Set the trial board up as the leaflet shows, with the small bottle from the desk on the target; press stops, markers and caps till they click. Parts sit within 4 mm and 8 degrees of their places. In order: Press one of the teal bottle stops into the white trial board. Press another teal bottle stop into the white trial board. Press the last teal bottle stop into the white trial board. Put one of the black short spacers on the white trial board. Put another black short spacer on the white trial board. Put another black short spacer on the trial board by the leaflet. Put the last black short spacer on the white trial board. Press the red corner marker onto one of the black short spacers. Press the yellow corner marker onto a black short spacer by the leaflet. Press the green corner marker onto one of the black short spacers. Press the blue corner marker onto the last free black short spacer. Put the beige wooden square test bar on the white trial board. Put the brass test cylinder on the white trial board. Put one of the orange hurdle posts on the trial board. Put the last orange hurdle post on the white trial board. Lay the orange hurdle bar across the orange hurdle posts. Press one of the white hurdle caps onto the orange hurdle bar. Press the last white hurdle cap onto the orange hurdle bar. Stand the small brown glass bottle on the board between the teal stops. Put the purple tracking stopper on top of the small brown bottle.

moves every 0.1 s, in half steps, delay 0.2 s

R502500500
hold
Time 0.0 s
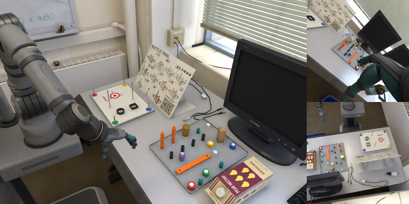C536 R469637371500600500588500547081t513490603i520589604m505590605e398550401

Ri501500500
Rm501500500
Ri502500500m502500500
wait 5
B505499503
B518495511
B532492519
B540490524
B538490523
B527493516
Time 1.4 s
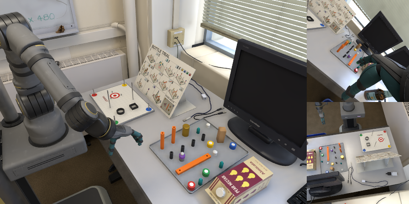C536 R477637376500600500587500549081t513490603i520589604m505590605e405550403

hold
hold
hold
hold
hold
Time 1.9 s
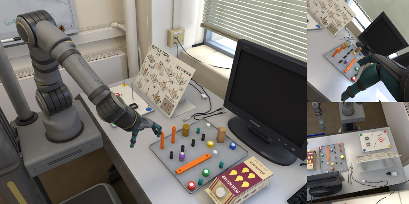C536 R490637383500600500585500553081t513490603i520589604m505590605e416550407

hold
hold
hold
R502508500e500508500
R502518500e500518500
R502532500e500532500
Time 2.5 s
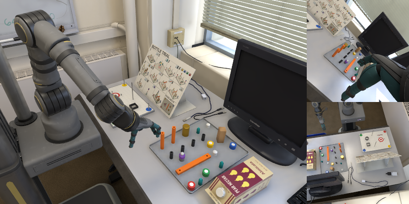C536 R490637383500600500585500553081t513490603i520589604m505590605e416550407

R500542500e500542500
R500554500e502548499
R502560500e503550495
R501556502e503550497
R502550500e500548500
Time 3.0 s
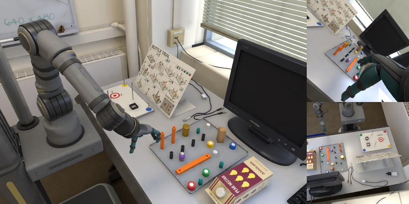C536 R489646383500600500585500553081t513490603i520589604m505590605e416557407

R501546502e500548502
R502548500e500548500
R500548500e500548500
R500546500e500548500
R501546502e500548500
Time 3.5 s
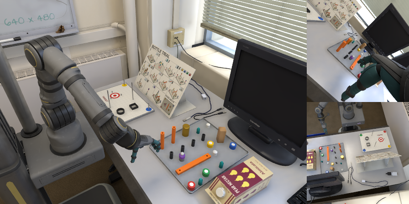C536 R490658383500600500585500553081t513490603i520589604m505590605e417569406

R501546502e500548500
R502548500e500548500
R500546500e500548500
R502546500e500548500
R500546500e500548500
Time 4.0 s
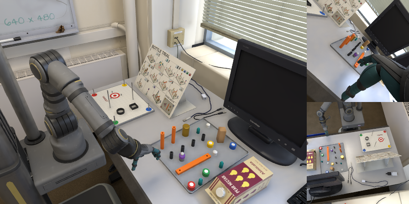C536 R490669383500600500585500553081t513490603i520589604m505590605e417580406

R502548500e500548500
R502548500e500548500
R502542500e498548501
R500532500e494544507
R500520500e495530505
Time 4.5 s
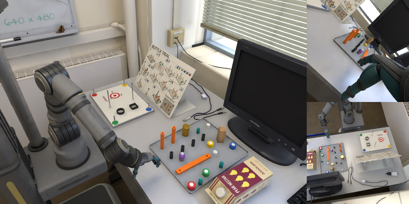C536 R490681383500600500585500553081t513490603i520589604m505590605e417592406

hold
hold
hold
hold
R514488511500504500500t500502501i500495501m500498500
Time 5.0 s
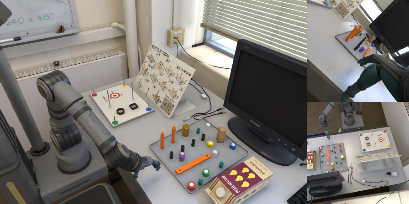C536 R490685383500600500585500553081t513490603i520589604m505590605e416598407

R527476525500508500500t500507501i500490501m500492500
R549468546500516500500t500512501i500486501m500488500
R565470563500522500500t500512501i500488500m500488500
R579472574500528500500i500489500m500488500
R584474577500528500500t500506499i500489500m500488500
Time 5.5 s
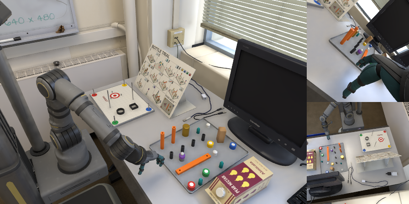C536 R496681389500600500588500547070t513497604i520577606m505581605e415597409

R589478576500530500500t500503498i500489500m500488500
R593482577500530498500t500507499i500495500m500488500
R593486577500530498500t500510500i500494500m500495500
R593490577500530498500t500511500m500495500
R590492579500530498500t500503500
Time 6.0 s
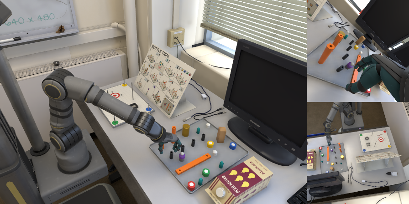C536 R516675406499600500597501525043t513508604i520563606m505563605e419598410

R590492581499530498500t501515497i499491498m500490497
R587492584499530498500t500503500i500500499m500499500
R583492585498530500500t500509499i500497499m500497499
R575494590500530500500t499498501i501504501m500504501
R568494596498530500500
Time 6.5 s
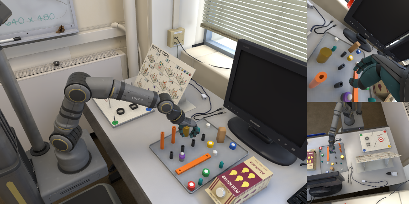C536 R537673425499600500600501501023t513521604i519556604m505556604e435603411

R561500601499532498500
R553512599499532498500t500498500
R540540581499524498500
R527566558498514500500
R515572530
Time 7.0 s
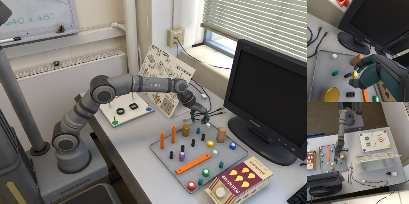C536 R551673448499600500597501477027t512520604i520559605m505559605e450614425

R505558512500502498500
R500534502
hold
hold
hold
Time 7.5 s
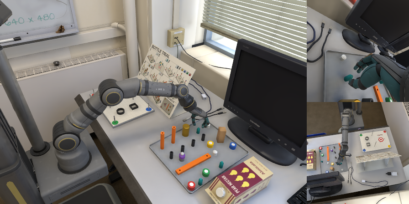C536 R554686454500600500596500473028t513519604i520559605m505559605e456622432

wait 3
R500514498
R501526496
R501534496
R501532496t500503500i500497500m500498500
R500524498t500505500i500495500m500492500
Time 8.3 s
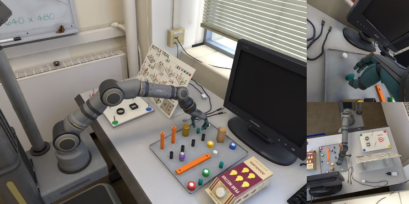C536 R554689453500600500596500473028t513519604i520559605m505559605e456622432

R500516500i500494500m500496500
Rt500504500i500494500m500496500
Rt500504500i500495500m500496500
hold
Rt500504500
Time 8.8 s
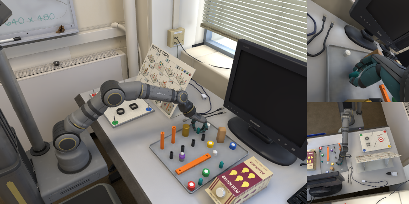C536 R554694453500600500596500473017t513524604i520553606m505554605e457624433

Rt501509497i499495498m500496498
R498496500t502520493i498488496m499491496
R498476500t503526488i497485494m499488494
R491454504t502522490i497487495m499489495
R474434514500492500500t502520491
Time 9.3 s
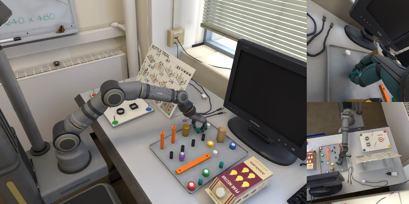C536 R554693453500600500596500473008t513529604i520549605m505550604e457623433

R450428527500484500500t502517493i498489496m500491496
R427434540500474500500t501512496i499491497m501494497
R408448548500470500500t500508498i499494498m501496499
R397464552500466502500t500507498i499494498m501497499
R392478550500466502500t500506498i499495498
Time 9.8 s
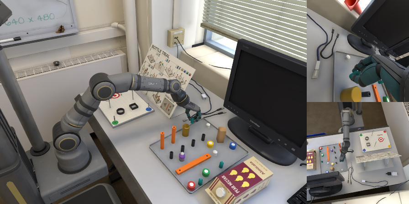C536 R544679459501600500599499484007t513530604i520548605m505549604e449614431

R389490546501466502500t500505499i499496499m500498500
R385500543501466502500t500503499i499497499m500499499
R384504540500466502500t500504499
R384506538500466502500t500503499i500498499m500499499
R383502536500466502500t500504499
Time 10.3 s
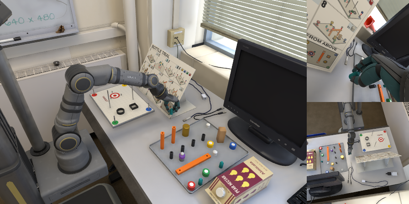C536 R518675470501600500599499512009t512527604i520549605m505550605e431602426

R383500534500466502500t501508498i499496499m500497499
R385498536500466502500t501510497i499495499m500496499
R385496543500466502500i498494498
R387496545500466502500
R387494551500464502500t501507498i499495498m500497499
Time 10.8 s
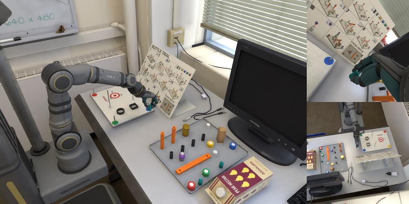C536 R490675479501600500592499538009t512528604i520549606m505550605e414597419

R394494559500464502500t501505499i499496499m500498499
R400494569500464502500i499497499
R409496579501464502500t501504499i499497499
R418496587501464502500t501504499m500499500
R430502596500466502500t501503499i500498499
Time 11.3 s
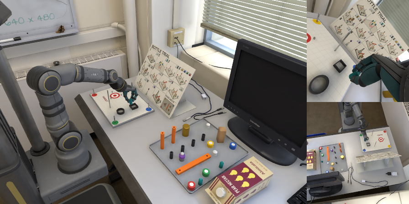C536 R465674493501600500578499563009t512528604i520549605m505550605e405597415

R441510603500466502500
R456522609500470502500t500502499
R469530612502474500500t500504499
R480538610502476500500t501506498i499496499m500497498
R486542602502478500500t501509497i499495498m500496498
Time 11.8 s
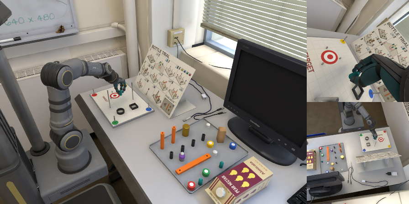C536 R450676516500600499558501581010t513527604i520549605m505550605e413598424

R495544575502484500500t501510497
R500540545t501511497i499494498m500496498
R501526521502496500500t501513496i498493498m500494498
Rt501514496
Rt501512496
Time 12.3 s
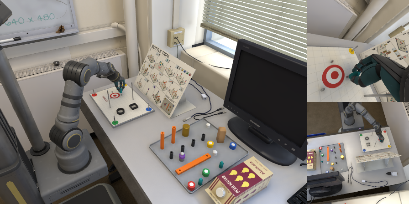C536 R448686535500600499547501588008t513528604i521548605m505550605e424605440

Rt501510497i499494498m499495498
Rt501507498i499495498m500497498
Rt501504499i499496499m500498499
Rt501503499i499497499m500499499
Rt501502499i499498499
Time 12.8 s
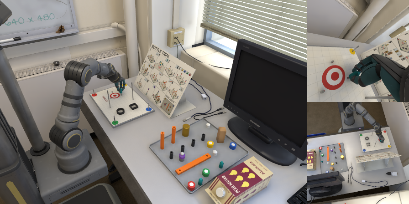C536 R448687535500600500547500588009t513528604i520548605m505550605e425605441

hold
Rt500503499
Rt500507498i500496499m500498499
Rt501511497i499494498m500496498
Rt501513496i499493498m500495498
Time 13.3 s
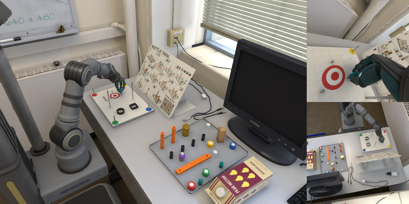C536 R448687535500600500547500588010t513527604i520549605m505550605e425605441

R502498499
Rt501510497i499494498
Rt501509497
Rt501508498i499495499m500496499
Rt501507498i498496499
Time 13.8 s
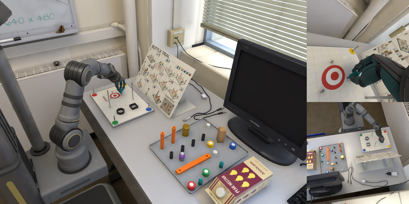C536 R448686535500600500547500588008t513528604i521548605m505550604e425605441

Rm500497499
Rt501505499i499497499m500498499
R500502498t500503500i500498499m500499500
R500508500t500502500
R500514500
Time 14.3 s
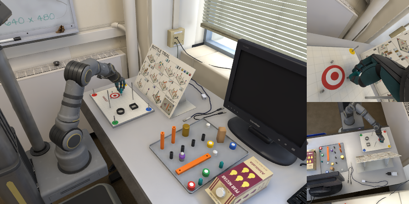C536 R448686535500600500547500588009t513528604i520549606m505550605e425605441

R500516500m500499499
R500512498t501502499i499499499
Ri499499500
Rt500501499m500501500
Rt500504499i499498499m500499500
